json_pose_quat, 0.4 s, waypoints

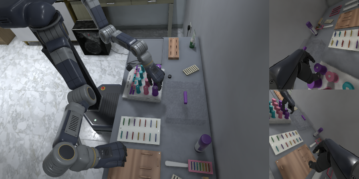R 372 -632 247, 0 0 -100, 92 40 0, 17, tips 15 24 124, 15 69 126, 6 44 74, -10 40 66, -21 39 60. L 500 -225 120, 0 0 -100, -76 64 0, 24, tips 16 -20 124, 15 -74 126, 6 -44 67, -10 -42 58, -22 -41 53. Base. Camera 529 -756 881, -15 55 -82, 99 9 -12
{"right": {"position": [0.372, -0.632, 0.247], "rotation": [0.002, -0.546, -0.837, 0.001], "gripper": 0.017, "thumb": [0.015, 0.024, 0.124], "index": [0.015, 0.069, 0.126], "middle": [0.006, 0.044, 0.074], "ring": [-0.010, 0.040, 0.066], "little": [-0.021, 0.039, 0.060]}, "left": {"position": [0.500, -0.225, 0.120], "rotation": [0.000, -0.421, 0.907, -0.001], "gripper": 0.024, "thumb": [0.016, -0.020, 0.124], "index": [0.015, -0.074, 0.126], "middle": [0.006, -0.044, 0.067], "ring": [-0.010, -0.042, 0.058], "little": [-0.022, -0.041, 0.053]}, "base": [0.000, 0.000, 0.000]}

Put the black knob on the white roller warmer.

{"right": {"position": [0.372, -0.632, 0.246], "rotation": [0.002, -0.548, -0.837, 0.001]}, "left": {"position": [0.528, -0.176, 0.141], "rotation": [0.017, -0.330, 0.944, 0.007], "thumb": [0.015, -0.020, 0.124], "middle": [0.006, -0.044, 0.074], "ring": [-0.010, -0.040, 0.066], "little": [-0.021, -0.039, 0.058]}}
